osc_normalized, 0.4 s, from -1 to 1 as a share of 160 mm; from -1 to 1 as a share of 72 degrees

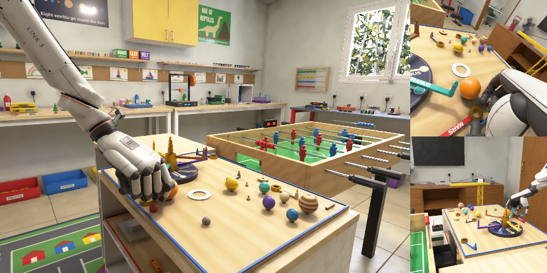R 508 -104 799, 10 7 -99, 59 -81 0, 23, tips 24 36 154, 24 97 156, 9 62 105, -14 57 93, -31 55 84. Base. Camera 292 -677 1101, 56 80 -21, 82 -57 2

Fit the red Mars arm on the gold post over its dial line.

[0.028, -0.038, -0.036, 0.000, 0.000, 0.000, 0.67, 0.000, 0.000, 0.000, 0.000, 0.000, 0.000, 0.000, 0.000, 0.000, 0.000, 0.000, 0.000, 0.000, 0.000, 0.000, 0.000, 0.000, 0.000]
